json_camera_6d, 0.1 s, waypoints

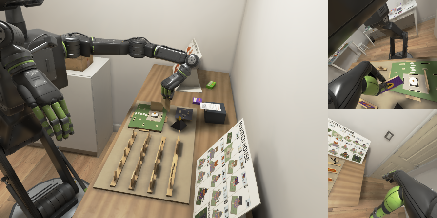R -277 34 639, -7 85 52, 83 34 -45, 96, tips 15 -12 123, 21 106 124, 4 106 125, -13 107 122, -28 104 102. L 12 -63 1295, -15 80 58, 89 -15 44, 0, tips 15 -39 125, 16 -54 126, 6 -43 69, -10 -41 61, -21 -40 55. Base. Camera 806, 7 -85 -52
{"right": {"position": [-0.277, 0.034, 0.639], "rotation": [0.557, -0.398, 0.729, 0.828, 0.339, -0.448], "gripper": 0.096, "thumb": [0.015, -0.012, 0.123], "index": [0.021, 0.106, 0.124], "middle": [0.004, 0.106, 0.125], "ring": [-0.013, 0.107, 0.122], "little": [-0.028, 0.104, 0.102]}, "left": {"position": [0.012, -0.063, 1.295], "rotation": [-0.437, -0.577, 0.690, 0.887, -0.150, 0.436], "gripper": 0.000, "thumb": [0.015, -0.039, 0.125], "index": [0.016, -0.054, 0.126], "middle": [0.006, -0.043, 0.069], "ring": [-0.010, -0.041, 0.061], "little": [-0.021, -0.040, 0.055]}, "base": [0.000, 0.000, 0.000]}

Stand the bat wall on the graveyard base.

{"right": {"position": [-0.277, 0.034, 0.639], "rotation": [0.557, -0.398, 0.729, 0.828, 0.338, -0.448], "gripper": 0.096, "thumb": [0.015, -0.012, 0.123], "index": [0.021, 0.106, 0.124], "middle": [0.004, 0.106, 0.125], "ring": [-0.013, 0.107, 0.122], "little": [-0.028, 0.104, 0.102]}, "left": {"position": [0.009, -0.073, 1.316], "rotation": [-0.292, -0.603, 0.742, 0.947, -0.076, 0.311], "gripper": 0.001, "thumb": [0.017, -0.045, 0.124], "index": [0.017, -0.048, 0.124], "middle": [0.006, -0.043, 0.070], "ring": [-0.010, -0.041, 0.060], "little": [-0.021, -0.040, 0.055]}, "base": [0.000, 0.000, 0.000]}
